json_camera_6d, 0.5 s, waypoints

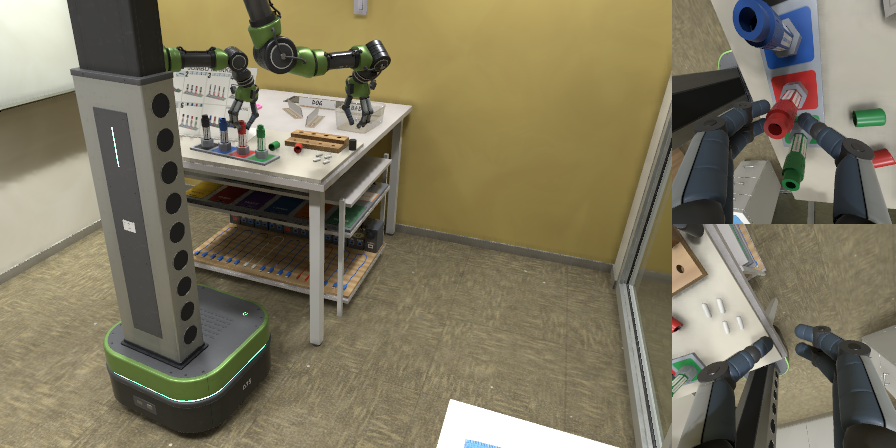R 70 -347 1805, -2 90 45, 75 31 -59, 24, tips 0 -21 145, 12 20 147, -12 20 147. L -341 -361 1939, -19 94 28, 68 -8 73, 30, tips 0 24 145, 12 -23 147, -12 -23 147. Base. Camera 1437, 2 -89 -45
{"right": {"position": [0.070, -0.347, 1.805], "rotation": [0.667, -0.322, 0.672, 0.745, 0.308, -0.592], "gripper": 0.024, "thumb": [0.000, -0.021, 0.145], "index": [0.012, 0.020, 0.147], "middle": [-0.012, 0.020, 0.147]}, "left": {"position": [-0.341, -0.361, 1.939], "rotation": [-0.705, -0.331, 0.627, 0.683, -0.079, 0.726], "gripper": 0.030, "thumb": [0.000, 0.024, 0.145], "index": [0.012, -0.023, 0.147], "middle": [-0.012, -0.023, 0.147]}, "base": [0.000, 0.000, 0.000]}

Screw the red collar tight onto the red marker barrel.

{"right": {"position": [0.070, -0.347, 1.805], "rotation": [0.667, -0.323, 0.672, 0.745, 0.307, -0.592], "gripper": 0.024, "thumb": [0.000, -0.021, 0.145], "index": [0.012, 0.020, 0.146], "middle": [-0.012, 0.020, 0.147]}, "left": {"position": [-0.345, -0.362, 1.939], "rotation": [-0.972, 0.091, -0.218, -0.233, -0.210, 0.950], "gripper": 0.034, "thumb": [0.000, 0.026, 0.146], "index": [0.012, -0.025, 0.147], "middle": [-0.012, -0.025, 0.147]}, "base": [0.000, 0.000, 0.000]}
